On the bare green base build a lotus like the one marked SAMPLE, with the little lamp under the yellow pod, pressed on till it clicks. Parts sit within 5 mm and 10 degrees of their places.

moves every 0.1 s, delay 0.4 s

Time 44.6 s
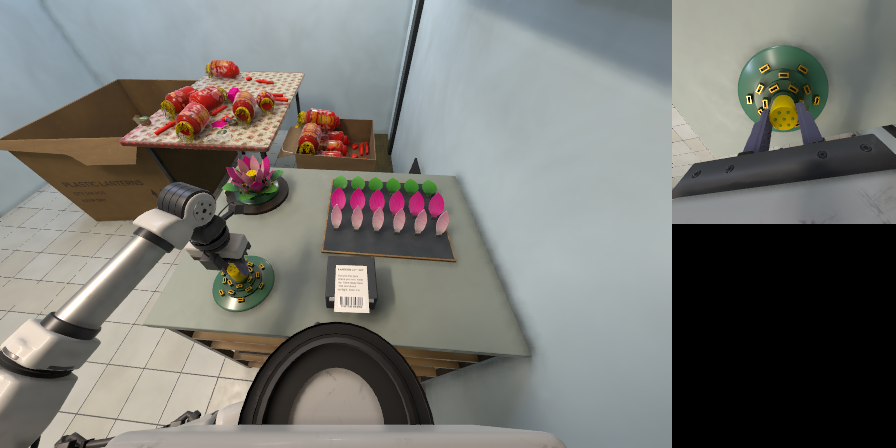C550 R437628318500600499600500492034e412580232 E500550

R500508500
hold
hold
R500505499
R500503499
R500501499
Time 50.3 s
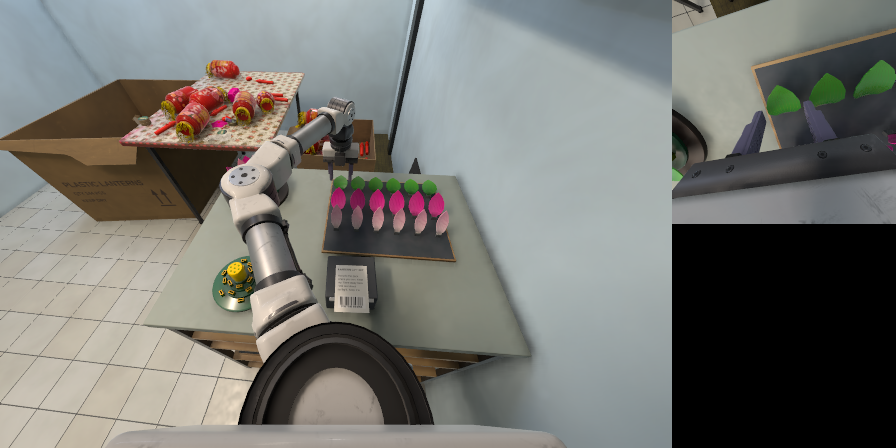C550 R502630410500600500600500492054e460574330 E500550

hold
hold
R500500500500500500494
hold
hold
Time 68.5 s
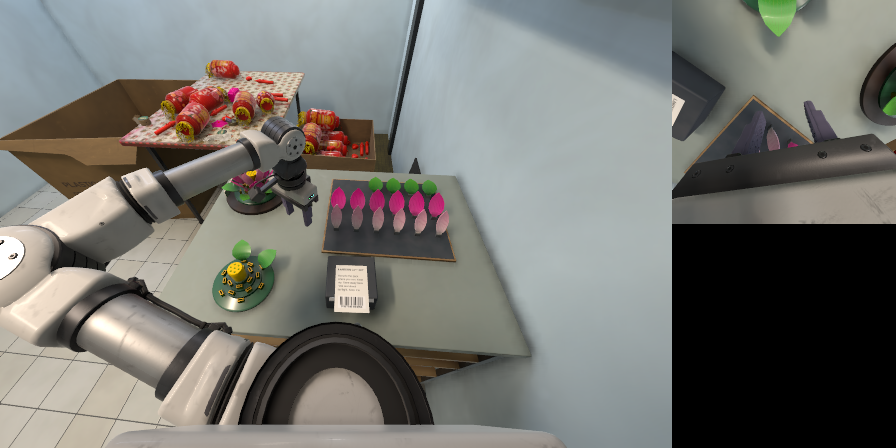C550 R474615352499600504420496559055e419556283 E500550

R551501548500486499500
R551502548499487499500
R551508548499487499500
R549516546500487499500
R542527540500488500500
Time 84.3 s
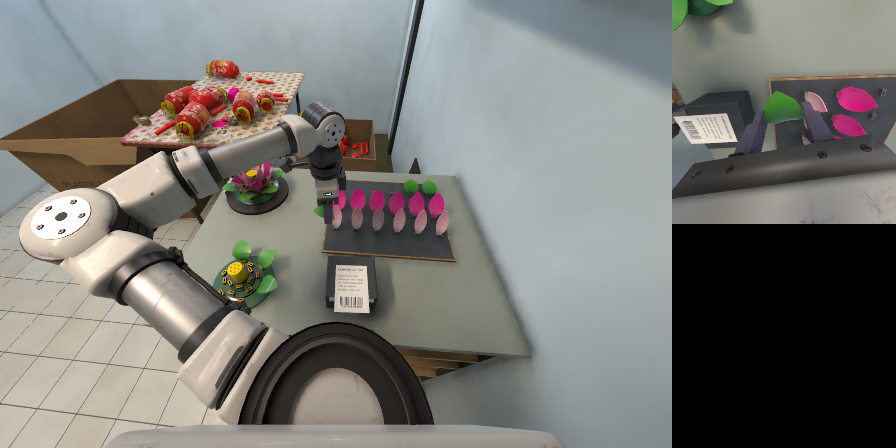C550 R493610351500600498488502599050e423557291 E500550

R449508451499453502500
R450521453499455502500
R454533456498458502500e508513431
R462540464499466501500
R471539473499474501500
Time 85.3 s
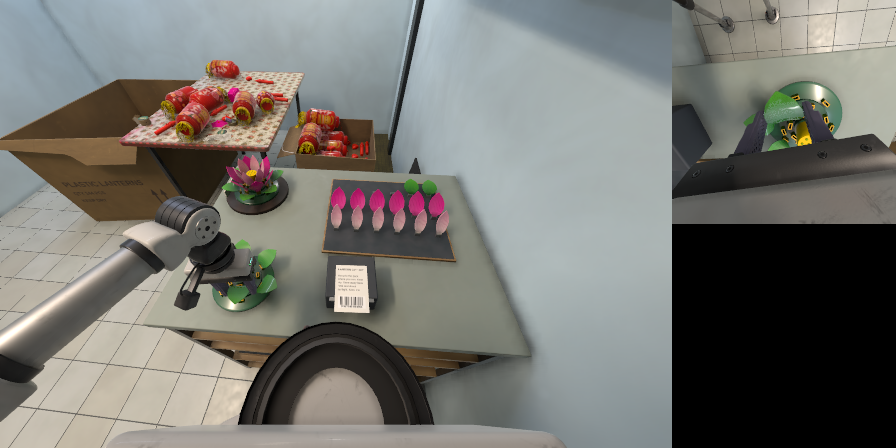C550 R444626302501600495401500488050e418559219 E500550

R500501501
R499502501
R498503500
R499503500
R499503500
R500503500
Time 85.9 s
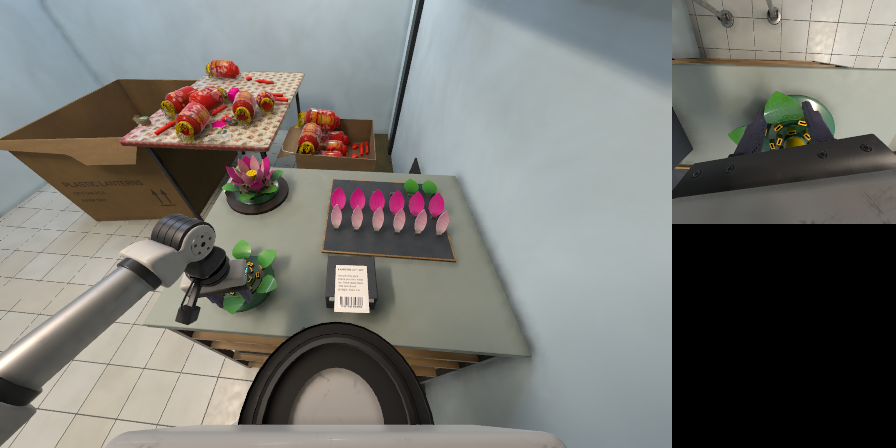C550 R441630300500600495402499481050e418560216 E500550

R500500500
hold
hold
hold
hold
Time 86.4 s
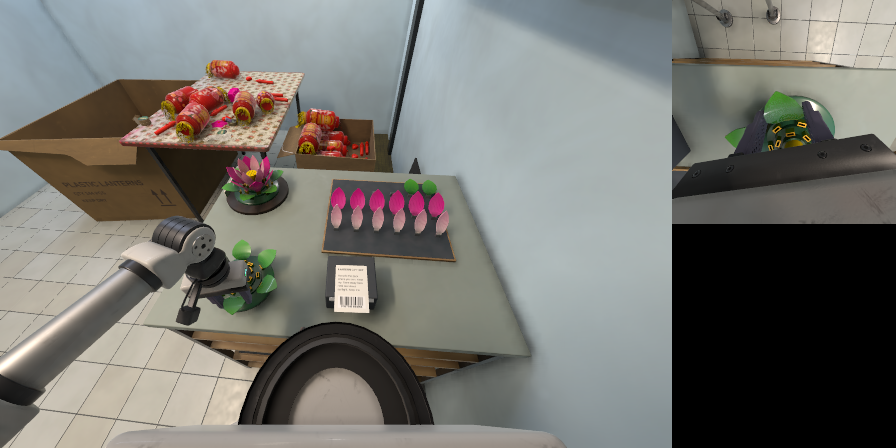C550 R441632300500600495402499482050e418561216 E500550

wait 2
Re501494501
Re503484503
Re505476504
Re506475504
hold
R500499500e500501500
Re498508498
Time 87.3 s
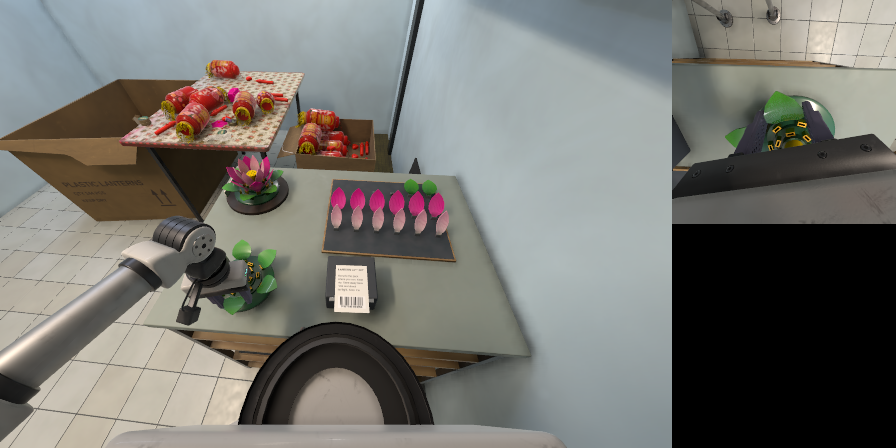C550 R441632300500600495402499482050e419558217 E500550

R500499499
R500500499
R500501500
R500502500
R500503500
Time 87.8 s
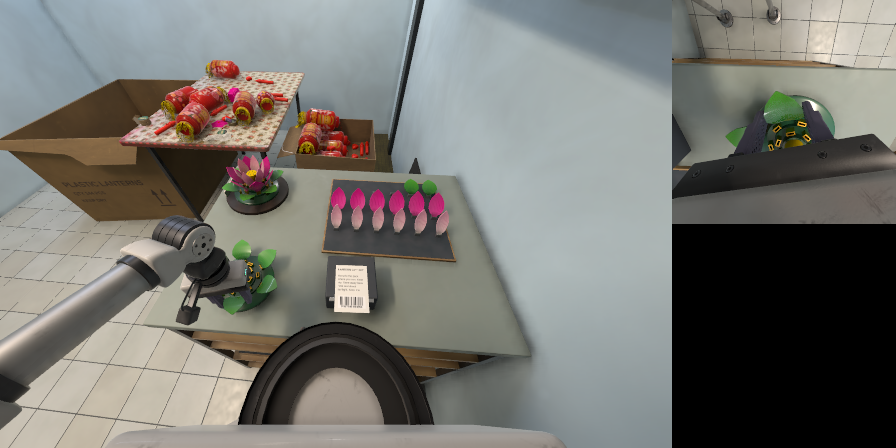C550 R441631300500600495402499482050e420553217 E500550

R500500500
hold
R500500500
hold
hold
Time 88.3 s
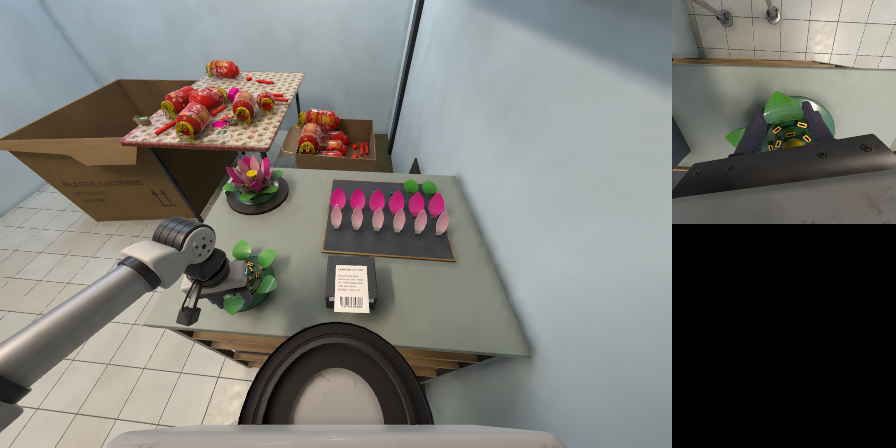C550 R441632300500600495402499482050e420554217 E500550

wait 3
R500499500
hold
R500499501
hold
R500501501
R500502500
R500503500
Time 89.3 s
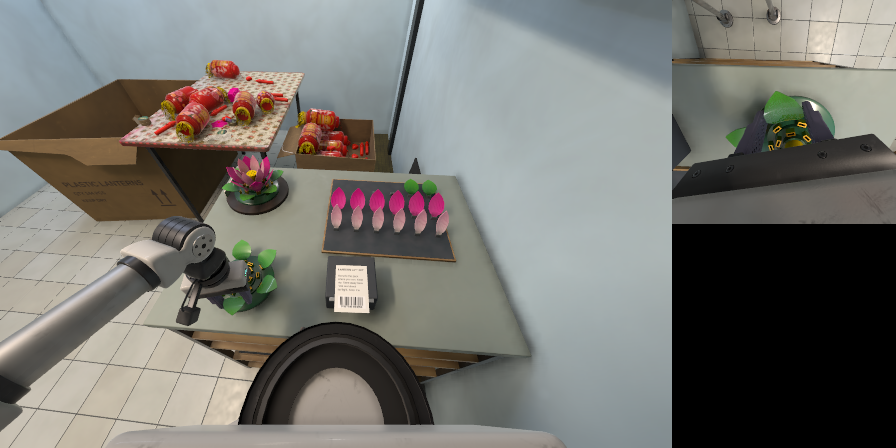C550 R441631300500600495402499482050e420554217 E500550

R500500500
hold
hold
hold
hold
hold
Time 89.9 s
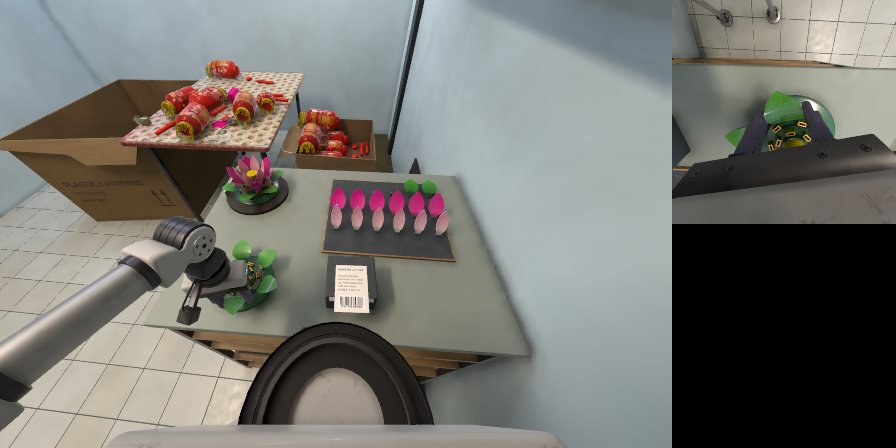C550 R441632300500600495402499482050e420554217 E500550

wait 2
R500499500
hold
R501499499
R501501499
hold
R500502501
R500503501
R500504500
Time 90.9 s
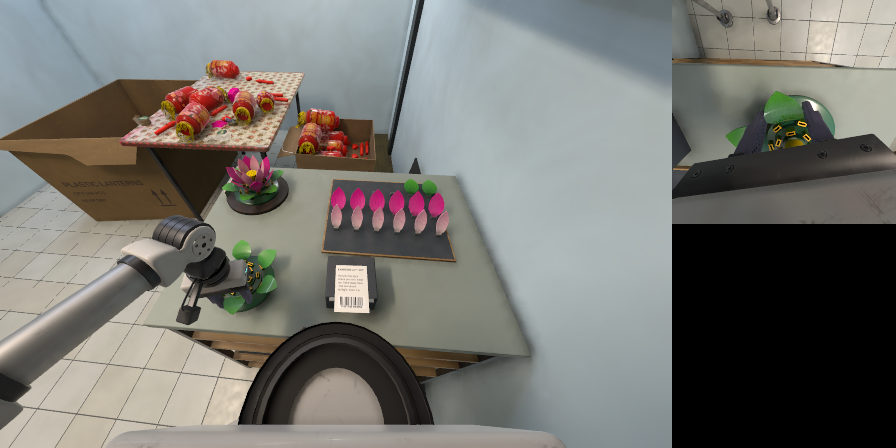C550 R441631300500600495402499482050e420554217 E500550

R500505500
R500506500
R500505500
R500503500
hold
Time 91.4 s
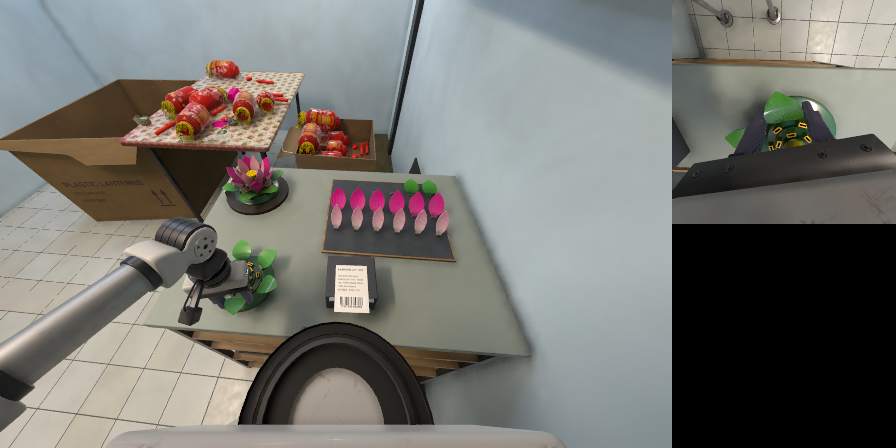C550 R441632300500600495402499482050e419554217 E500550

hold
hold
R500500500500500500510
R500500500500500500505
hold
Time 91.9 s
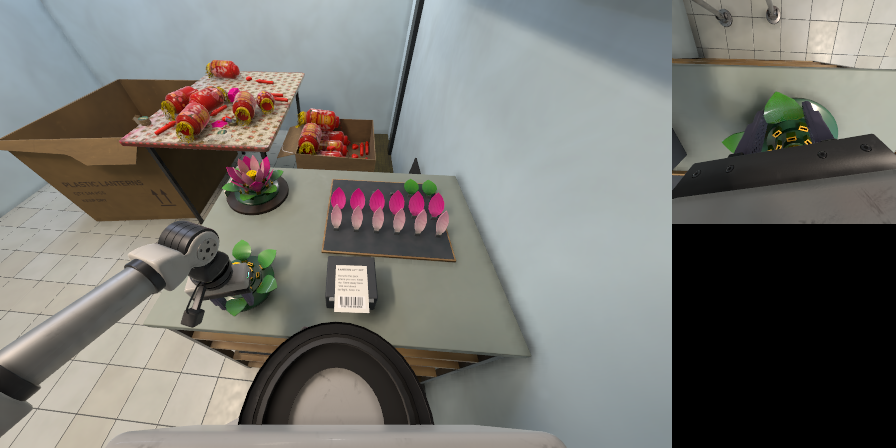C550 R441634300500600495402499482050e419555218 E500550

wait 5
R500493500
R501484500
R505469504500504500500
R511460509500509500500
R523462519500518499500
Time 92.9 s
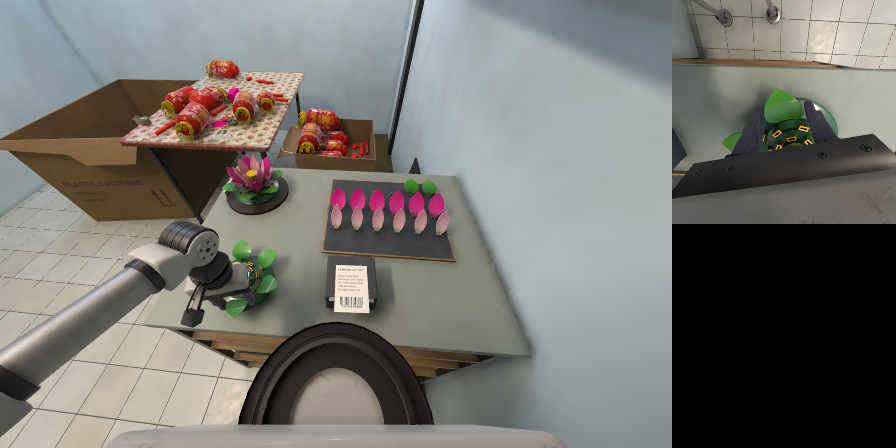C550 R441634300500600495402499482055e419555218 E500550

R535472528500527498500
R544485537500535498500
R549495541501539498500
R552500543501540498500
R552500543501540498500
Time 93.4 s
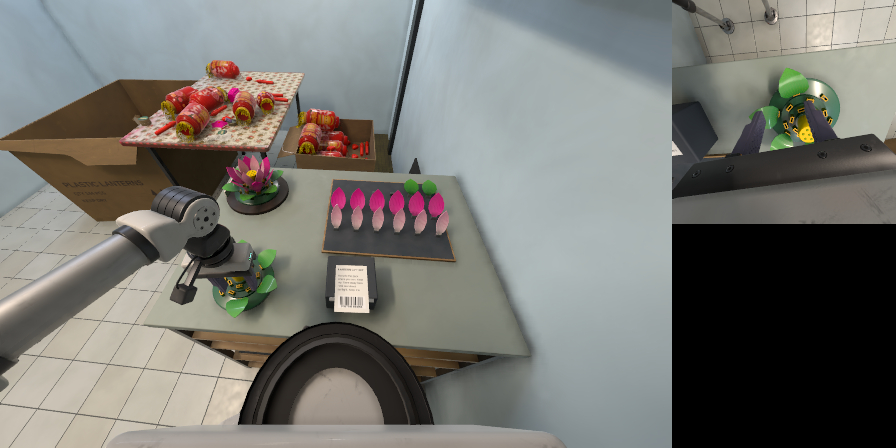C550 R447618306500600495400500499055e420548221 E500550

R552500543501541498500
R552500543501541498500
R552500543502541498500
R552500543502541499500
R552500543502540499500
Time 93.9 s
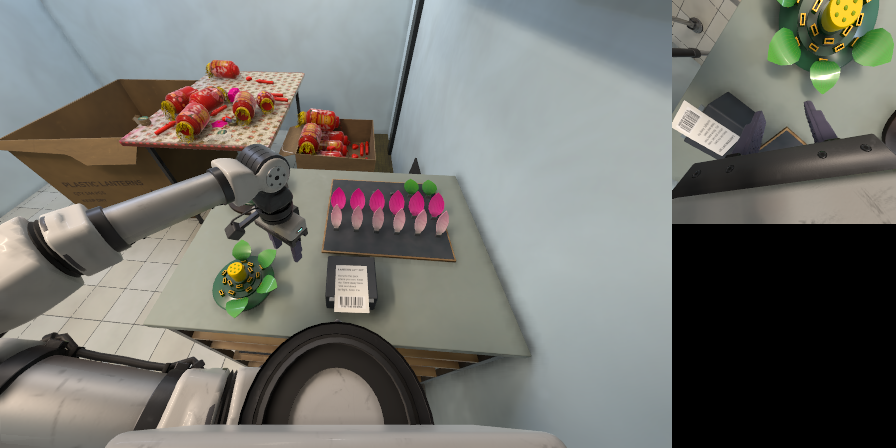C550 R473616327500600496423503563055e415549256 E500550

R552500544501540499500
R551500544501541498500
R551500544502541498500
R551500544502540499500
R552499544502540499500
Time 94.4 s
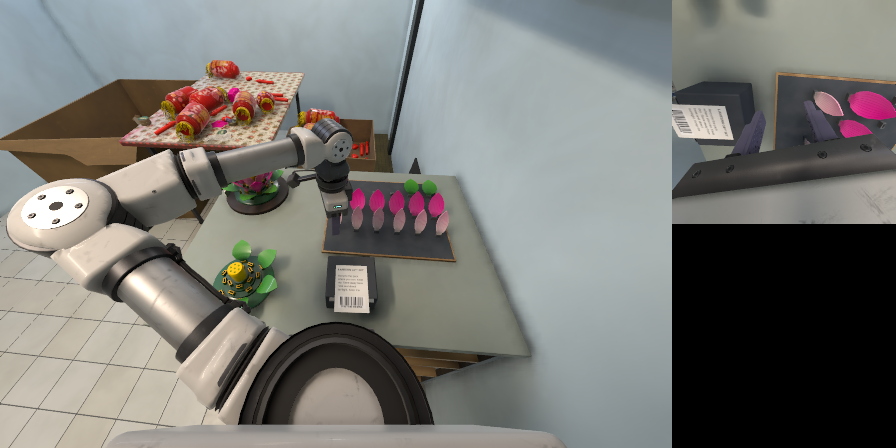C550 R499616350499600497484503599055e426553294 E500550

R551500544502541499500
R551500544502541499500
R551500545502541499500
R551501545502540499500
R550508545502540499500
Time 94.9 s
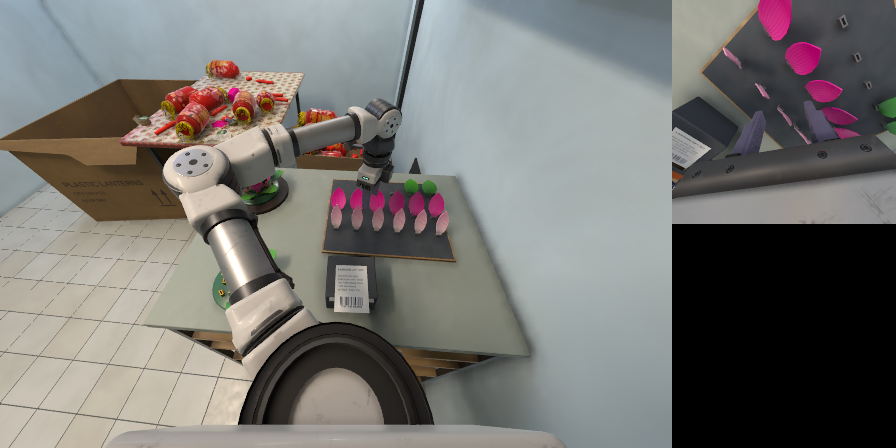C550 R526616372500600498554502584055e448559321 E500550

R548516543502539500500
R542527538502533500500
R533531531503526499500
R519525520502517499500
R509515511502509500500
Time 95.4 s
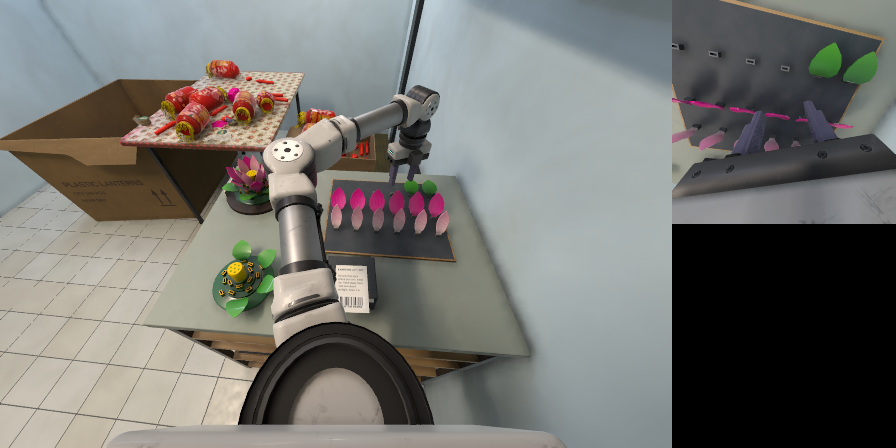C550 R552618394500600498596501527055e479564337 E500550

R502506506
hold
hold
hold
hold
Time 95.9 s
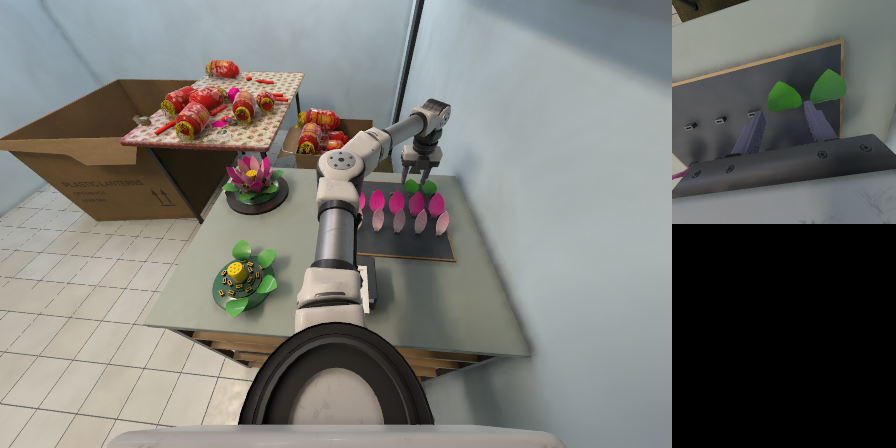C550 R564629405499600499600500493055e502572340 E500550

R501503500499500500500
R501507500
R501513500
R500515500
R500513500
R500507500
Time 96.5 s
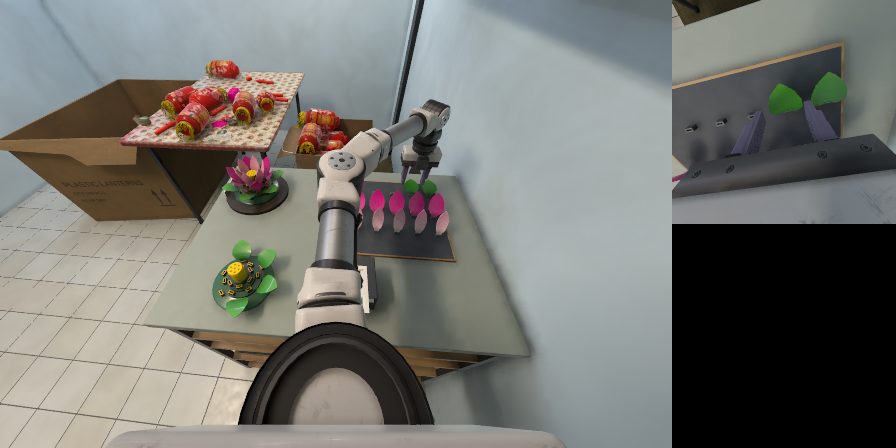C550 R565629405500600500600501493055e502572340 E500550

R500503500
hold
hold
R500500500500500500494
hold
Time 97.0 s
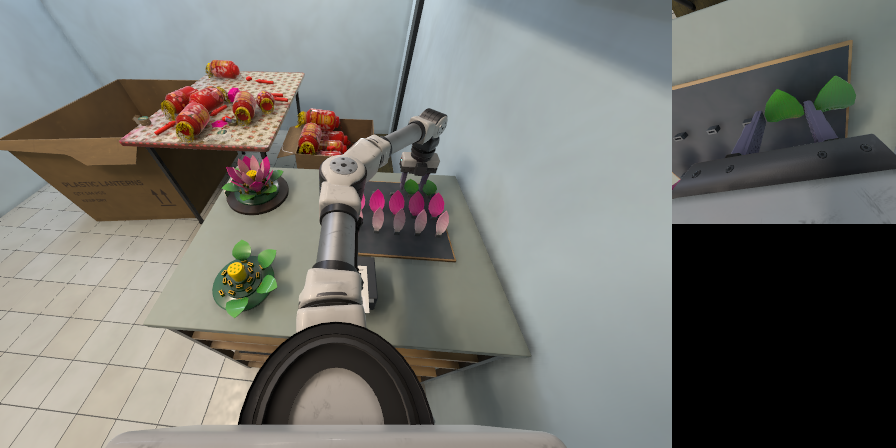C550 R565635405499600499600501493055e503575340 E500550

hold
R500500500500500500494
hold
R500500500500500500494
hold
hold
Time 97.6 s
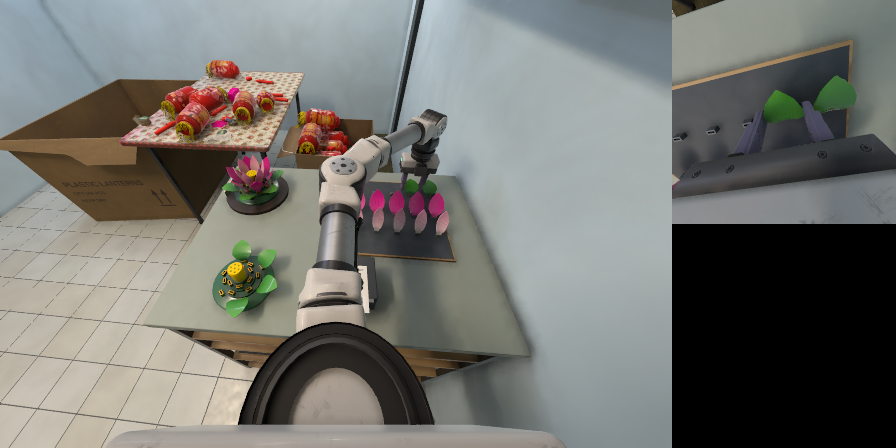C550 R565636405499600500600500493050e503575340 E500550

R500493500
R499483500
R497466498500499500500
R491454494500496500500
R480449485500490501500
R467453477499485501500
R455469469498479500500
R447485463498475500500
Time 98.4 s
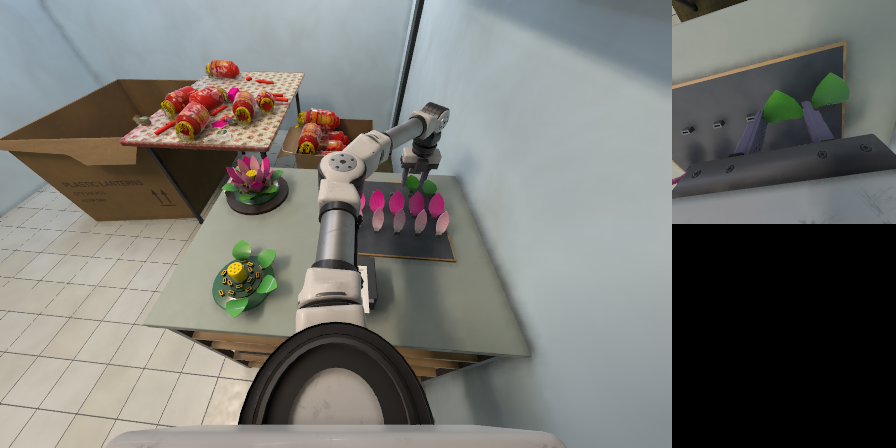C550 R564629405499600500600501493050e502572340 E500550

R443497460498473501500
R442500460498473501500
R442501460499472501500
R442501460499472501500
R443501460499473501500
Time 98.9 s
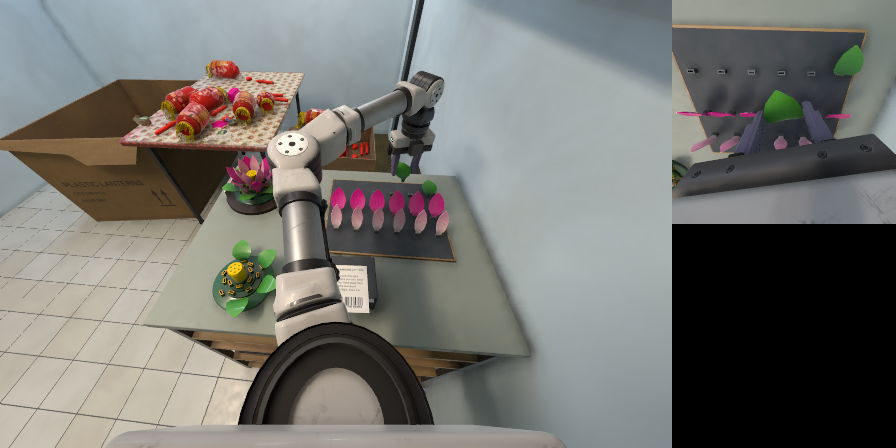C550 R547610393499600500597501522050e478560336 E500550

R443501460498473501500
R443501460499472501500
R443501461499472501500
R443500461499473501500
R443500461499473501500
